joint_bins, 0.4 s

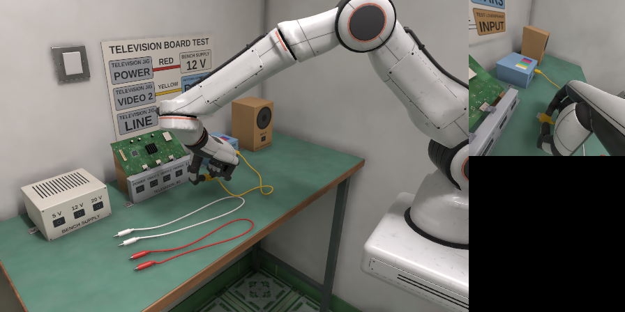R joints -31 38 86 -63 91 128, 646 171 40, 27 -4 -96, -22 -97 -3, 5, tips 24 47 154, 25 84 157, 9 64 89, -15 61 80, -31 60 73. Torso joints 464. Base. Camera 45 789 508, 57 -71 -41, -78 -63 0

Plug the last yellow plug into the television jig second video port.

120 148 96 126 120 105 0 128 128 128 128 128 128 128 128 128 128 128 128 128 128 128 128 128 128 128
